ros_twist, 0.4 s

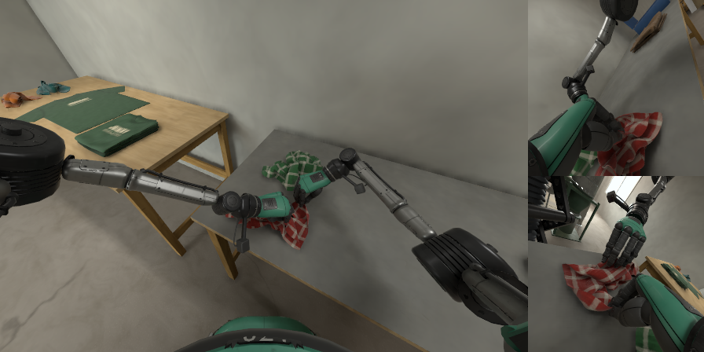R 494 -139 48, -5 20 -98, -21 96 21, 0, tips 15 43 125, 22 51 126, 5 49 126, -12 47 122, -28 49 109. L 410 -66 77, 25 -30 -92, -13 93 -34, 0, tips 13 -44 124, 22 -48 125, 5 -49 126, -12 -47 122, -28 -49 110. Base. Head 0 42. Camera 108 0 577, 70 0 -71, 0 -100 0

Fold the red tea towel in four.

right_twist: {linear: {x: 0.014, y: -0.027, z: 0.115}, angular: {x: 0.06, y: 0.01, z: -0.17}}
right_gripper: {position: 0.000}
right_thumb: {thumb_x: 0.000, thumb_y: 0.000, thumb_z: 0.000}
right_index: {index_x: 0.000, index_y: 0.000, index_z: 0.000}
right_middle: {middle_x: 0.000, middle_y: 0.000, middle_z: 0.000}
right_ring: {ring_x: 0.000, ring_y: 0.000, ring_z: 0.000}
right_little: {little_x: 0.000, little_y: 0.000, little_z: 0.000}
left_twist: {linear: {x: -0.030, y: 0.032, z: 0.106}, angular: {x: -0.37, y: 0.19, z: -0.01}}
left_gripper: {position: 0.000}
left_thumb: {thumb_x: 0.000, thumb_y: 0.000, thumb_z: 0.000}
left_index: {index_x: 0.000, index_y: 0.000, index_z: 0.000}
left_middle: {middle_x: 0.000, middle_y: 0.003, middle_z: -0.001}
left_ring: {ring_x: 0.000, ring_y: 0.000, ring_z: 0.000}
left_little: {little_x: 0.000, little_y: 0.000, little_z: 0.000}
cmd_vel: {linear: {x: 0.000, y: 0.000}, angular: {z: 0.000}}
head: {pan: 0.00, tilt: 0.00}
